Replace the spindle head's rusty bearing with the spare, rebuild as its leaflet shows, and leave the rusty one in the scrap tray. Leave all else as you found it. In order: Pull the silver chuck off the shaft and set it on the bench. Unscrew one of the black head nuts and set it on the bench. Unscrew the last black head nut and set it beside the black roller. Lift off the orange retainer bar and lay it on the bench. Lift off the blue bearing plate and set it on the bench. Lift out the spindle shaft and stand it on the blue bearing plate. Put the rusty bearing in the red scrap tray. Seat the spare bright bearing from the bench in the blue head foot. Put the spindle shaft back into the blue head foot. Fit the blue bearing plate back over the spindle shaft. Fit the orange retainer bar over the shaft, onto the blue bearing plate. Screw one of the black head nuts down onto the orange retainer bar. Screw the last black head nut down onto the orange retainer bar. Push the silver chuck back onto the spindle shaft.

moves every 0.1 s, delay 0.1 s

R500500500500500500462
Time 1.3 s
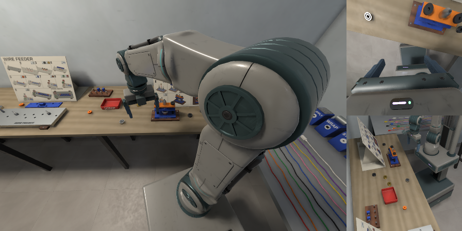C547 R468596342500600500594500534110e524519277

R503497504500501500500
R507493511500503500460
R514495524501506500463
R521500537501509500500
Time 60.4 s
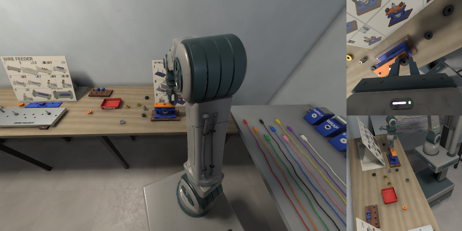C547 R500612379500600500594500467024e515522297

R501499500500441500500
R501499500500441500500
R501499500500440499500
R501499500500440499500
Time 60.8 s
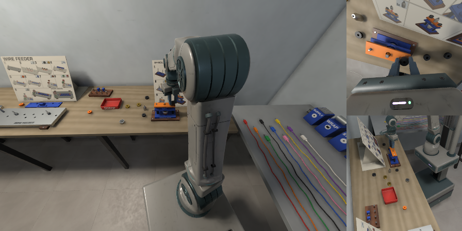C547 R500612379500600500585500552024e517522298

R501499500500441500500
R501499500500441500500
R501499500500440499500
R501499500500440499500
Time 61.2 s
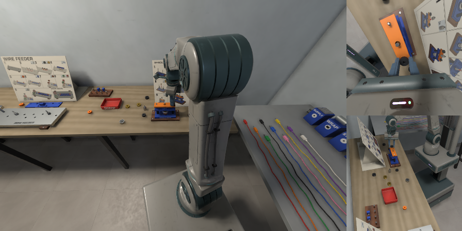C547 R500612379500600499513501599024e518522298

R501499500500441500500
R501499500500441500500
R501499500500440500500
R501499500500440500500
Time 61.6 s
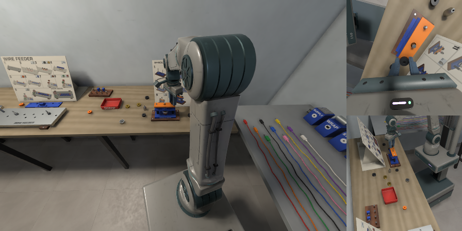C547 R500612379500600499431501572024e519522298

R501499500501445500500
R501499500501465500500
hold
R501499500500498500500
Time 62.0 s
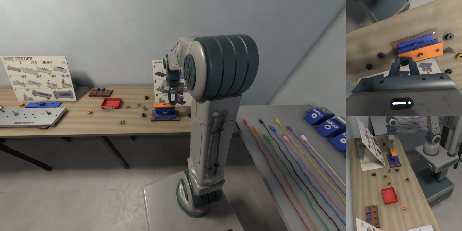C547 R500612378500600499401500516024e520522298

hold
hold
R501499500500502500510
R501499500500507500500
R501499500500527500500
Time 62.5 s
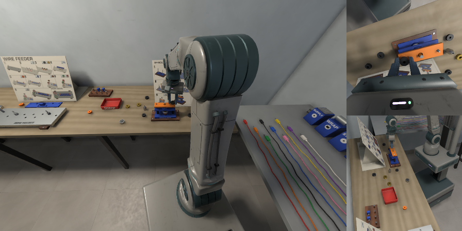C547 R500612379500600499402500517034e520522298

R499500500500547500500
R499500500500557500500
R500500500500560500500
R500500500500560500500
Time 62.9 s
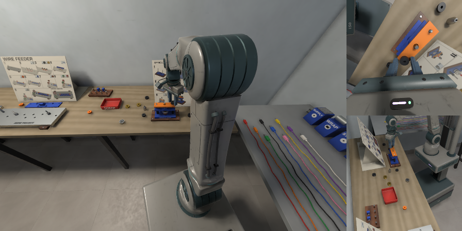C547 R500611379500600500435500576034e519522298

R500500500500559500500
R500500500500559500500
R500500500500560500500
R500500500500560500500
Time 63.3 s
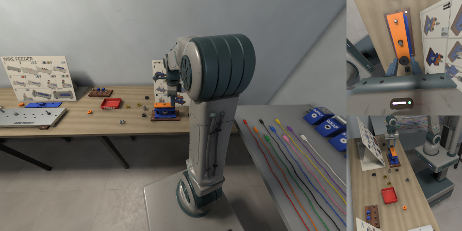C547 R500611379500600500519500598034e518522298

R500500500500559500500
R500500500500559500500e494500500
R500500500500559500500
R499500500500560500500
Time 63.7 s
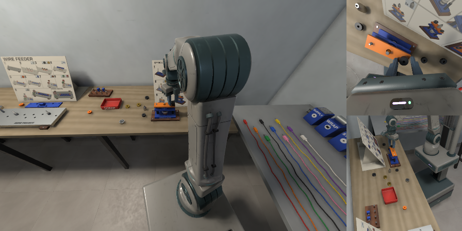C547 R500612379501600500588500547034e517522298

R501500500500560501500
R500500500500559501500
R500500500500559500500
R500500500500560500500
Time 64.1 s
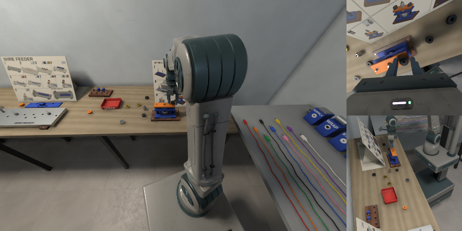C547 R500612379500600500592500461034e516522297

R500500500500559500500
R500500500500559500500
R500500500500559500500
R500500500500560500500
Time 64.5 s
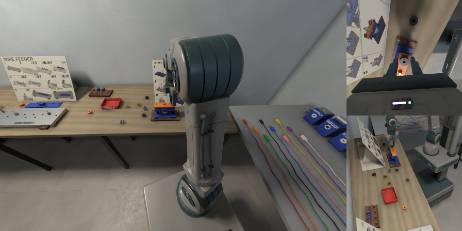C547 R500612379500600500528499404034e514522297

R500500500500560500500
R500500500500559500500
R500500500500555500466
R500500500500534500500
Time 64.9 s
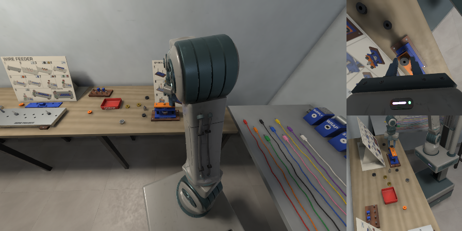C547 R500612379500600499444500417034e513523297

R500500500501507500500
R501500500501476500500
R501500500500452500500
R501500500500442500500
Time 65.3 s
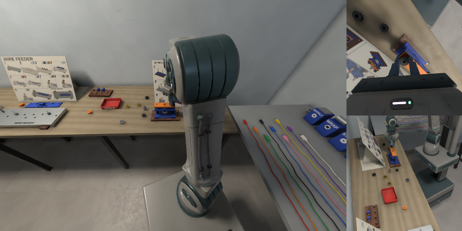C547 R500612379500600500448500414024e513523297

R501500500500441500500
R500500500500441500500
R500500500500440500500
R500500500500440500500
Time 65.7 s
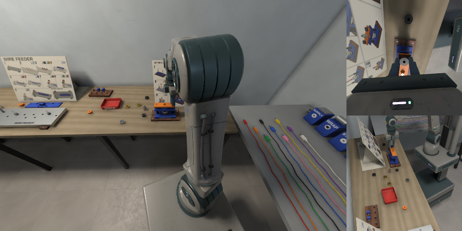C547 R500612379500600499534499406024e514522297

R501500500500441500500
R501500500500441500500
R501500500500440500500
R501500500500440500500
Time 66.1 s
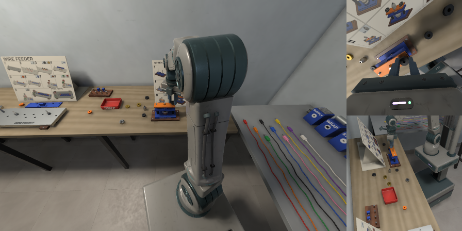C547 R500612379500600499594500467024e516522298

R501500500500441500500
R501500500500441500500
R501500500500440500500
R501500500500440500500
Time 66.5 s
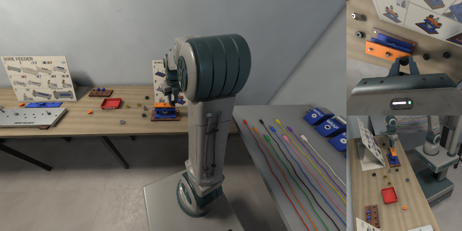C547 R500612379500600499585500553024e517522298

R501500500500441500500
R501500500500441500500
R501500500500441500500
R501500500500440500500
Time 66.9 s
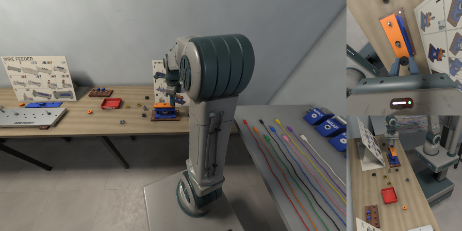C547 R500612379500600500513500599024e518522298

R501500500500440500500
R501499500500441500500
R500499500500441500500
R500498500500440499500
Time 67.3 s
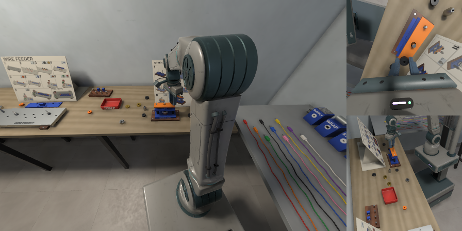C547 R500611379500600499431500572024e519522298

R500498500500444499500
R500499500500465500500
hold
hold
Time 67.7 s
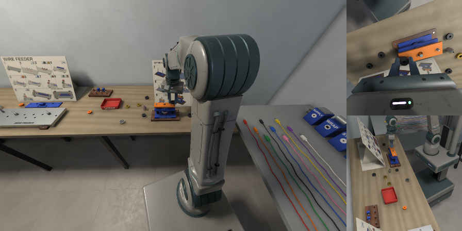C547 R500611379500600500401500516024e520522298

R500500500500500500500
hold
R500498500
R500490500
R502483499500503500500
R510488494500519500500
